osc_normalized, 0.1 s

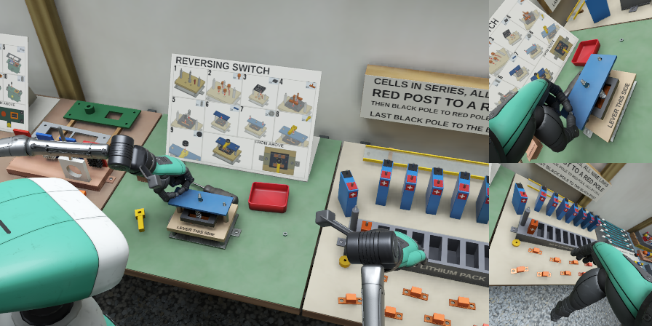R 535 -308 1069, 0 0 -100, 100 0 0, 96, tips 15 -12 123, 21 106 124, 4 106 125, -13 107 122, -28 104 102. L 476 234 949, -1 -1 -100, -99 15 1, 0, tips 17 -35 106, 19 -56 108, 7 -45 63, -10 -43 56, -22 -42 51. Base. Camera -41 -550 1926, 50 52 -69, 68 -73 -5

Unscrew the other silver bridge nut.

[0.000, 0.000, 0.000, 0.000, 0.000, 0.000, -1.00, 0.000, 0.000, 0.000, 0.000, 0.000, 0.000, 0.000, 0.000, 0.000, 0.000, 0.000, 0.000, 0.000, 0.000, 0.000, -0.001, 0.002, 0.000, 0.002, 0.004, 0.315, 1.00, 0.000, 0.000, 0.000, 0.000, 0.000, 0.000, 0.000, 0.000, 0.000, 0.000, 0.000, 0.000, 0.000, 0.000, 0.000, 0.000, 0.000, 0.000]
